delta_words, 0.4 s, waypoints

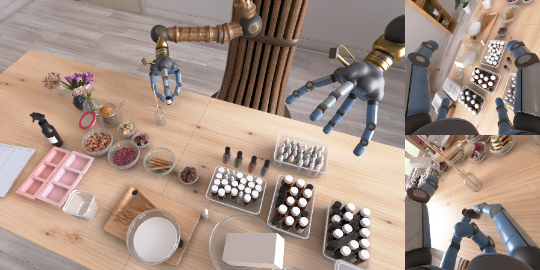R -160 874 871, 13 57 -81, -9 82 57, 65, tips 0 -110 179, 18 0 181, 0 -26 113, -18 0 180. L 316 573 472, -60 65 -47, -62 -1 78, 195, tips 0 110 179, 110 0 179, 0 -110 179, -110 0 179. Camera 921, -1 80 60, 100 1 0

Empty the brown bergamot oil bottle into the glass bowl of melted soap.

R up 94 tipaway 0 close 1t500500500i488500494m500500501r513499493 L right 1 tipaway 0
